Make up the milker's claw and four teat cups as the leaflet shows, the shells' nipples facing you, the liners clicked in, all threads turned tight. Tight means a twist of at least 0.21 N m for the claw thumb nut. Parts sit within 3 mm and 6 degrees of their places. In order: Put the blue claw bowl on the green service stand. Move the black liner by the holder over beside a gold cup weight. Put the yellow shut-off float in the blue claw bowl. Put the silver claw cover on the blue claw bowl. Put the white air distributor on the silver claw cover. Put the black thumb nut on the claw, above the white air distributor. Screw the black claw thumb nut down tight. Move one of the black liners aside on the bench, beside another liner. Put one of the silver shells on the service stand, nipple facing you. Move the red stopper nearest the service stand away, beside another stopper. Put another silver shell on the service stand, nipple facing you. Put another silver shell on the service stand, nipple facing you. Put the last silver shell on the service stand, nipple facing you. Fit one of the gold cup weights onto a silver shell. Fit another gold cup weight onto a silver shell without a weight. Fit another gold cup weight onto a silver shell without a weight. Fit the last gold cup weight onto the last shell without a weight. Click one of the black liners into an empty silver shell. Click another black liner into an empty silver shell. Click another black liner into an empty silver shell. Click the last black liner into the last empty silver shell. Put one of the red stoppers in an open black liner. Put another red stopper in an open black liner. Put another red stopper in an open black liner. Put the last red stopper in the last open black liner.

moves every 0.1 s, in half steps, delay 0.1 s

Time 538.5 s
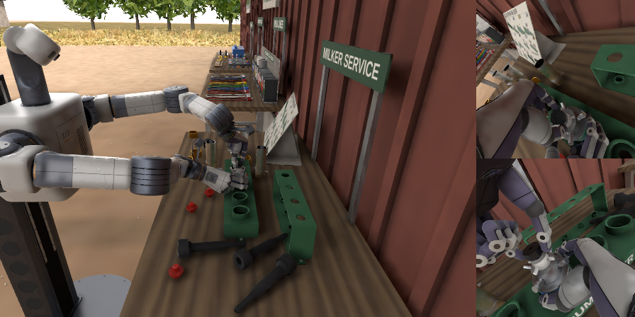C525 R501636496566546559566500425065t516507624i524587625m507588625r490543556l478542551e446586412 L502618496500600499451499413016t515475625i515431625m506457574r490459565l479461560e440572542

Li500502500
Lt500492498i500504499
Lt501486497i501509498m500500497r500500497l500500498
Lt501483496i502514496l501500497
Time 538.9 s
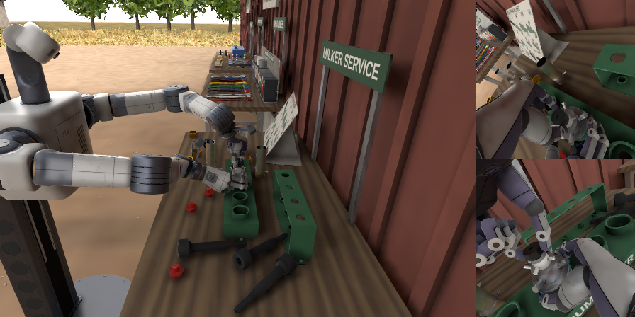C525 R501637496566546559566500425065t516507624i524587625m507588625r490543556l478542551e446586412 L502618496499600499452499412015t515474624i515433625m506457574r490459565l479461560e440571541

L502500501500526500500m500500497
L502500501500570500500m500500497r499500497l501499497e479490559
L501500503500604500500m500500497
L501500503500618500500m500500497r500500497l500500498
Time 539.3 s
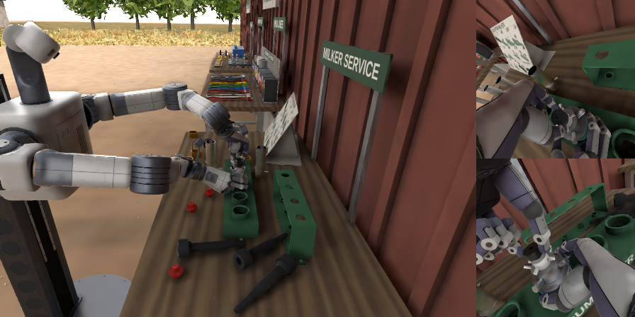C525 R501637496566546559566500425065t516507624i524587625m507588625r490543556l478542551e446586412 L502618496499600500428499431013t515473624i515433625m506457570r490459561l479461556e439570546

L502500501500620500500m500500497r500499497l500500498e453508591
L500502500498620499500
L500500500498614499500m500500497r500499497l500499498e456506566
L500500500498604499500
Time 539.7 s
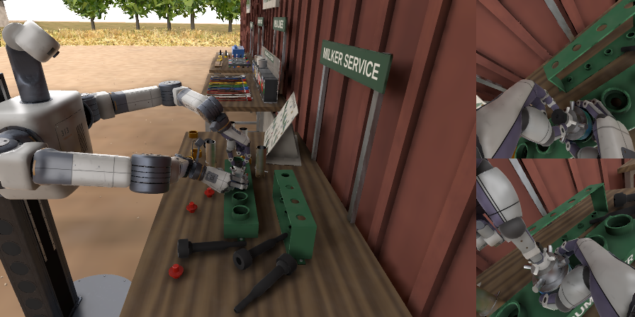C525 R501637496566546559566500425065t516507624i524587625m507588625r490543556l478542551e446585412 L502618496499600501400499506013t515473624i515433625m506457566r490459558l479461554e430571564

L502500501498596499500e482510525
L502500501498592499500m500499498r500499499l500499499
L502500501498592499500
L502500501500594500500
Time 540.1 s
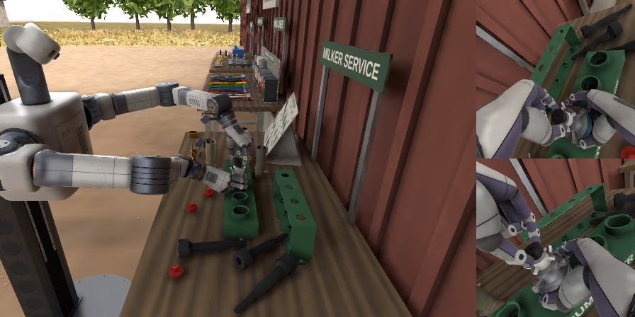C525 R501637496566546559566500425065t516507624i524587625m507588625r490543556l478542551e446586412 L502618496500600501426499567013t516472624i515433625m506456564r490458557l478459552e426573570

L503500499500600500500e533550453
L501500498500604500500t500489497i502512497m500499500r499499499l500499499
L500500500499612502500t499490497i502511497
L500500500500608500500t499492498i501509498
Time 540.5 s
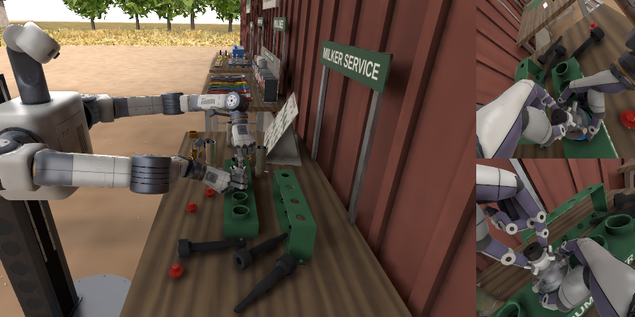C525 R501637496566546558566500425065t516507624i524587625m507588625r490543556l478542551e446586412 L502618496500600501486499599014t516473624i515433625m506455563r490457556l478458551e431582562

Rt499530495m500484498 L500500500498574499500t500497499i500503499m500501500r501500500l500501500
L500502500500524500500t501501500i500499500m500501500r501501501l500501501
L501502503502460501500t500503500i500497500
L501502503503412499500t500504500i500495500e456506590
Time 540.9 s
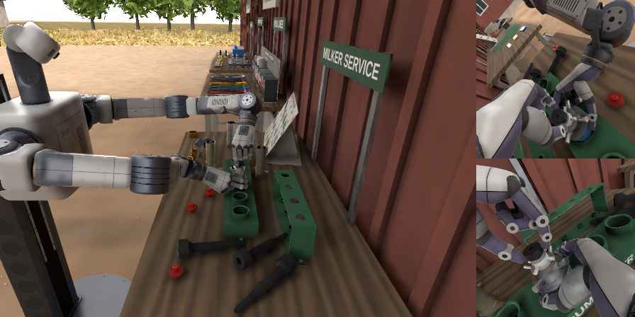C525 R501637496566546559566500425065t516507624i524587625m507588625r490543556l478542551e446586412 L502619496500600500524500597016t516474624i515432625m506456563r491457556l478459551e438581548

L501502503501392498500i500496500
L500500500498392499500t500503500i500498500m500501505r500501504l501501502
L501500498498396499500m500501507l501502503
L500500500498400499500t499502500m500501508l501501506
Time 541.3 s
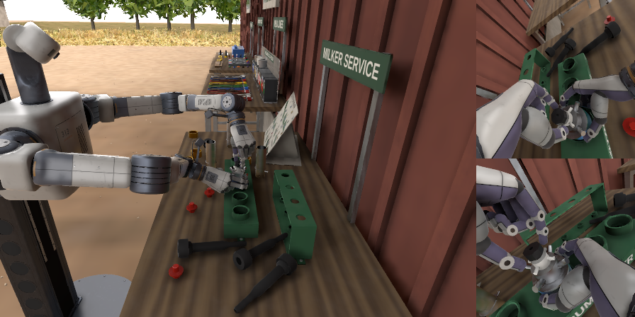C525 R501637496566546559566500425065t516507624i524587625m507588625r490543556l478542551e446586412 L502619496499600502454498589021t516478624i515428625m506456566r491459559l478460553e429582564

L498500499498404499500m500500506r500502504
L500500500498402499500m500500504l500500503
L501500498500400500500r500501503l500500502
L503500499500392500500r499500502
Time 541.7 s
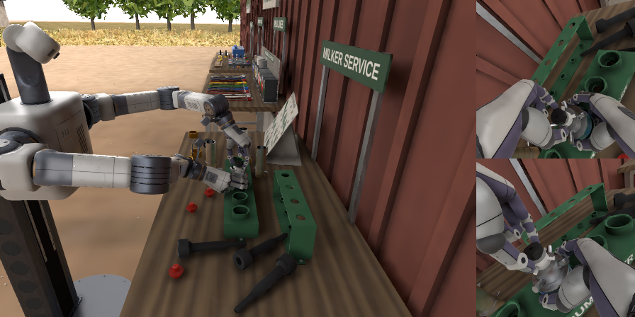C525 R501637496566546559566500425065t516507624i524587625m507588625r490543556l478542551e446586412 L502619496499600501408499540022t515479624i515428625m507457573r491461563l478461558e426578570

L503500499500384500500m500499501
L503500499500380500500r500500502
L503502499500380500500t500496500i500503500r500499502e547488414
L500502500502380501500t500495500i500504500
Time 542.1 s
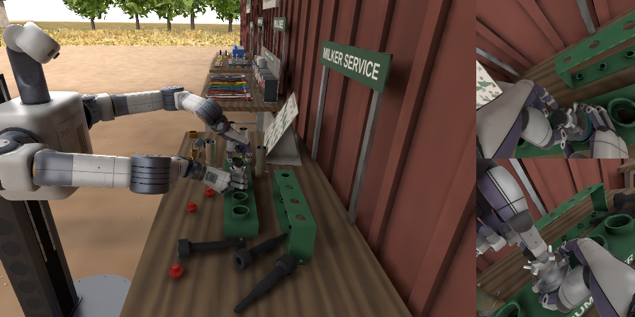C525 R501637496566546559566500425065t516507624i524587625m507588625r490543556l478542551e446586412 L502619496499600499407499463023t515480624i515428625m507456574r490461565l478461559e432575560

L500500500501382503500t500495500i500504500e541474398
L498500499501416503500t500496500i500504500e527464422
L500498500t500496500i500504500
L499500502502528501500t500496500i500504500e493484519
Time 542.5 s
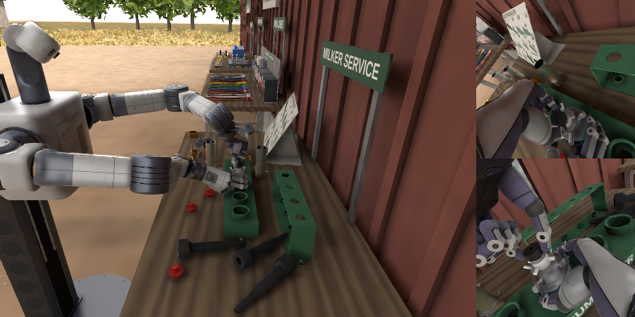C525 R501637495566546559566500425065t516507624i524587625m507588625r490543556l478542551e446586412 L502619496500600499451499413015t515474624i515432625m507456574r490460566l478461559e440571542

L501500503500582500500t500499500i500501500
L499500502500612500500t500494498i501506498m500500499r500500498
L499502502500620500500t500488497i502511497m500500497r500500497l501500497
L499500502500622500500t500486496i502514496
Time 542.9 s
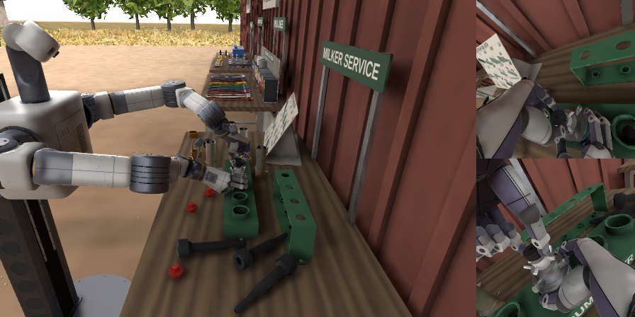C525 R501637496566546559566500425065t516507624i524587625m507588625r490543556l478542551e446585412 L502619496499600500412499452013t516473624i515434625m507456574r490460566l478461559e436569552

L499500502500622500500m500500497r500500497
L501500503500616500500t499486496m500500497r500500497l501500498
L502498501498606499500m500500497l501500498
L502498501498596499500m500500497r500500497l500500498
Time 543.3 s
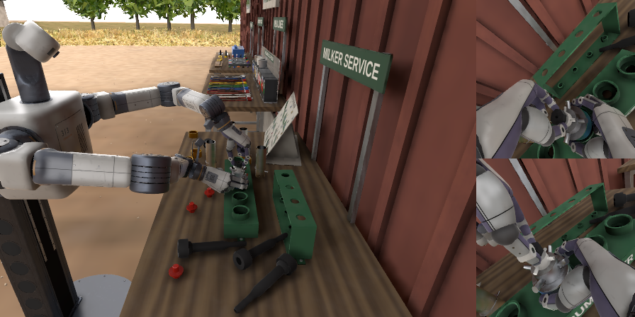C525 R501637496566546559566500425065t516507624i524587625m507588625r490543556l478542551e446585412 L502619496499600501405498530012t516472624i515434625m507456570r490460562l479460556e428573567

L501498503498594499500
L501498503498594499500m500500497r500500497l500500498
L504498502498598499500
L504498502497602501500i502514496m500500497r500499498l500499498e535532448
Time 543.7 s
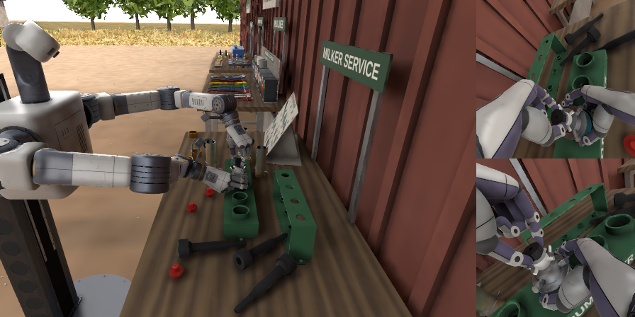C525 R501637496566546559566500425065t516507624i524587625m508588625r490543556l478542551e446585412 L501619496500600502442499582012t516472624i515434625m507456566r490460559l479460553e426578569

L502500501499608502500
L502500501500614500500
L503498499498600499500t499493498i501508498
L501500498497558501500t500499500i500501500m500500501r500501500
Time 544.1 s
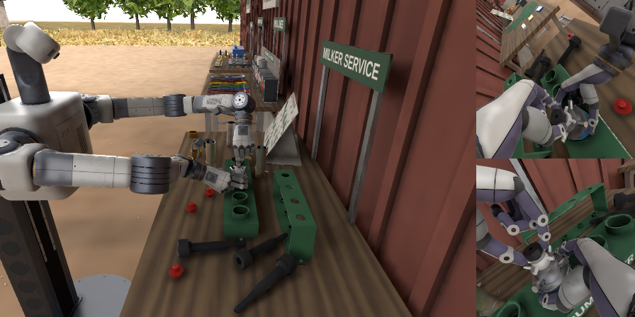C525 R501637496566546559566500425065t516507624i524587625m508588625r490543556l478542551e446586412 L502619496501600501513498599012t516472624i515434625m507456564r490459558l478459552e435582555

L500500500499498502500t500502500i500498500l500501501
L501500503500438500500t499504500i500496500
L501502503500402500500t499504500i500495500e454502593
L499500502500390500500
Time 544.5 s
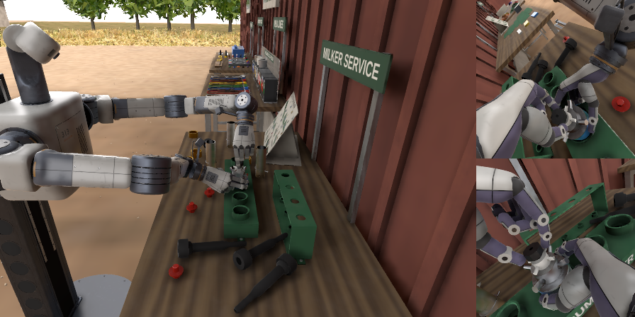C525 R501637496566546559566500425065t516507624i524587625m508588625r490543556l478542551e446586412 L502619496500600501501499600017t516475624i515431625m507456565r491460558l478460553e436582553

L499498497498394499500t500502500i500499500r500500501
L499500497498398499500t500502500i500499500m500501504r500500502l501500502
L501500498498402499500m500500506r500499505l500499504
L500500500498404499500t499502500m499500506r500500504l500500504
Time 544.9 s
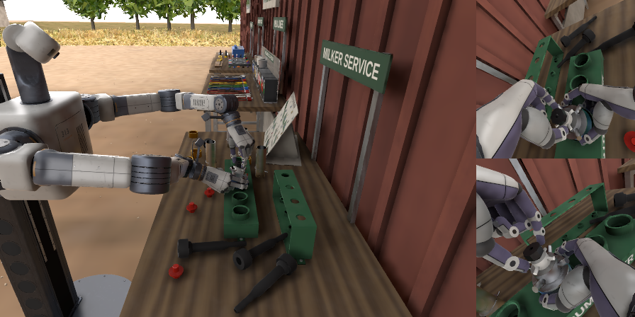C525 R501637496566546559566500425065t516507624i524587625m507588625r490543556l478542551e446586412 L502619496500600502434499575021t516478624i515428625m507457567r491460559l479461554e427580568

L501502498498402499500m499500505r500501503l500500503
L502500501500398500500m500500502r500500502
L503500499500390500500m500500502r500500502l500500502
L503500499500384500500m500500502
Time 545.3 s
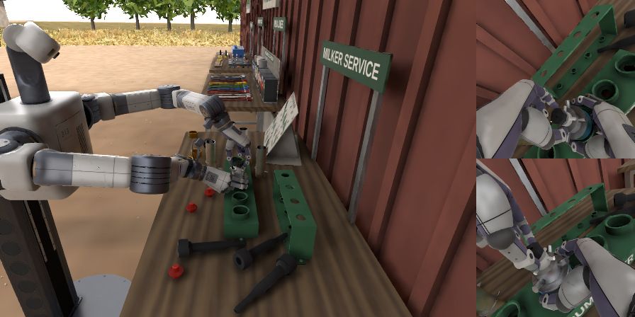C525 R501637496566546559566500425065t516507624i524587625m507588625r490543556l478542551e446586412 L502619496499600500401499516022t515479624i515427625m506457572r491460563l478460557e427576568

L501502498500380500500r499500502
L502500501500378500500t500495500i500505500l501501501
L500500500501378503500e545492398
L500500500501392503500i500505500e535474406
